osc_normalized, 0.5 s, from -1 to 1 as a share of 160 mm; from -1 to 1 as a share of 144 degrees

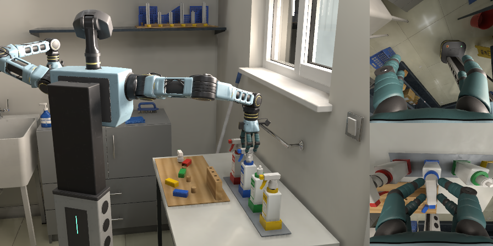R 249 -642 234, 0 1 -100, -87 -49 0, 23, tips 19 -20 131, 19 20 131, -19 19 131, -19 -19 131. L 341 409 436, 0 0 -100, 0 -100 0, 112, tips 19 66 131, 19 -66 131, -19 -66 131, -19 66 131. Base. Camera -1424 -888 840, 91 30 -28, 31 -95 0

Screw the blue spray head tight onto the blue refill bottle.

[0.002, 0.004, -0.020, -0.001, 0.002, -0.198, 0.99, 0.000, 0.130, -0.063, 0.000, -0.193, -0.106, 0.000, -0.194, -0.111, 0.000, 0.196, -0.112, 0.000, 0.000, 0.000, 0.000, 0.000, 0.000, -1.00, 0.000, 0.000, 0.000, 0.000, 0.000, 0.000, 0.000, 0.000, 0.000, 0.000, 0.000, 0.000, 0.000, 0.000, 0.000]
